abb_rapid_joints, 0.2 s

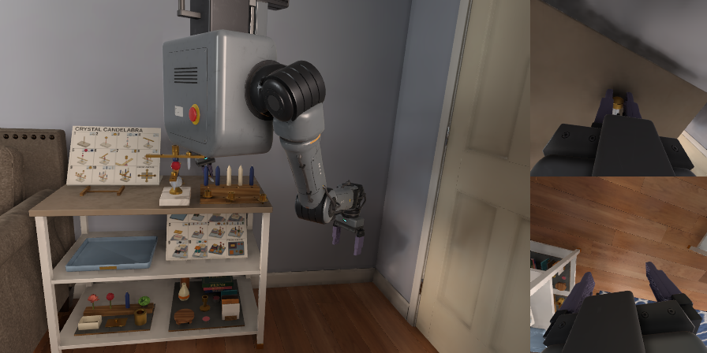R joints 25 -10 -21 60 -2 -86 25, 533 -33 669, 0 0 -100, 0 -100 0, 94. L joints 39 44 57 24 4 -70 8, 402 828 761, 26 6 -96, 95 -20 24, 22. Torso joints 379. Base. Camera -444 -809 1225, 58 78 -24, 81 -59 5
T_ROB_R: MoveAbsJ [24.6,-10.0,-21.0,59.9,-1.8,-86.3,25.0], vmax, fine, tool0;
T_ROB_R: g_MoveTo 94.0;
T_ROB_L: MoveAbsJ [38.9,44.4,57.4,24.2,3.6,-70.2,7.6], vmax, fine, tool0;
T_ROB_L: g_MoveTo 21.5;
Set_torso [379.4];
Set_base [0.0,0.0,0.0];

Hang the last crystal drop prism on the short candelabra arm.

T_ROB_L: MoveAbsJ [37.8,42.4,57.0,29.7,4.1,-72.4,7.3], vmax, fine, tool0;
T_ROB_L: g_MoveTo 11.4;
Set_base [0.1,-0.1,0.0];
